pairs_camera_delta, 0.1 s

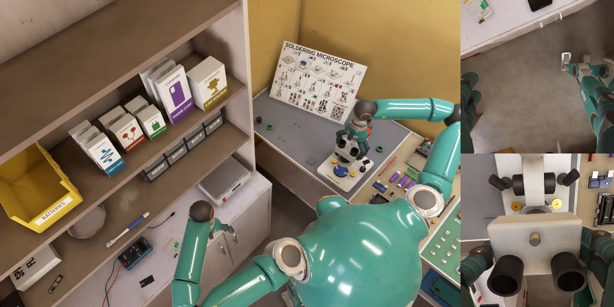R 485 -20 1331, 7 57 82, 68 57 -45, 85, tips 0 -53 146, 12 50 147, -12 50 147. L -65 304 1181, 9 54 83, 94 -33 11, 126, tips 0 75 145, 12 -74 147, -12 -74 147. Base. Camera 1350, -9 -54 -84

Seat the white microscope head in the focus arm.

R: position x=+0 y=-1 z=-2 grip=-15 thumb thumb_x=+0 thumb_y=+36 thumb_z=-6 index index_x=+0 index_y=-29 index_z=-4 middle middle_x=+0 middle_y=-29 middle_z=-3 | L: position x=+0 y=+0 z=+0
